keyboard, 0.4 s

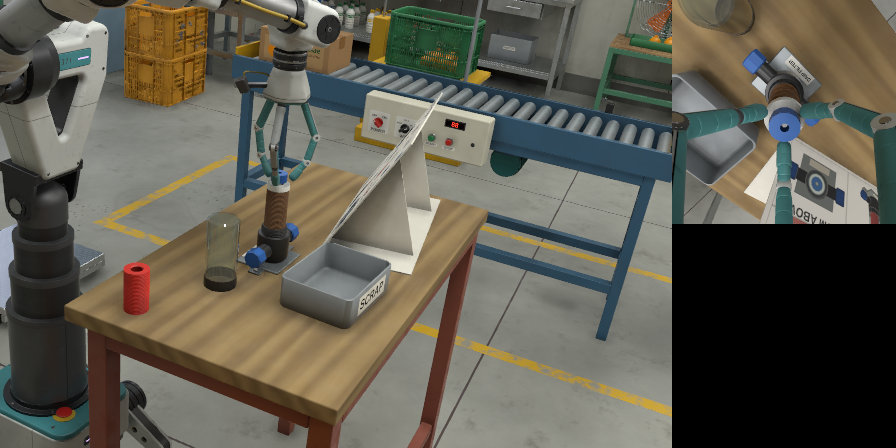R -44 526 1342, 0 100 0, 18 0 98, 37, tips 0 -25 199, 21 12 200, -22 13 199. Camera 704, 5 41 91, 99 -12 0

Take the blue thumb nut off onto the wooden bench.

> q5 x12 thumb 0 6 0 index -7 -4 0 middle 5 -3 0
